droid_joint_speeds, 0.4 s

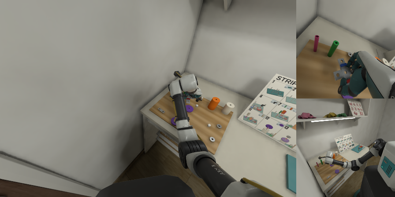R joints 36 5 83 -25 -91 60, 581 -349 61, 11 6 -99, 42 -91 0, 21, tips 17 21 107, 17 70 108, 6 45 66, -10 42 59, -22 41 53. Torso joints 317. Base. Head -8 43. Camera 102 -15 598, 68 -10 -72, -14 -99 1

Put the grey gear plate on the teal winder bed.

[-0.25, 0.64, 0.60, 1.29, 0.07, -1.01, 0.94, 0.000, 0.000, 0.000, -0.001, -0.003, 0.000, 0.000, -0.001, -0.004, -0.002, 0.003, -0.004, -0.002, 0.002, -0.007, 0.000, 0.000, 0.000, 0.000, 0.00, 0.00]
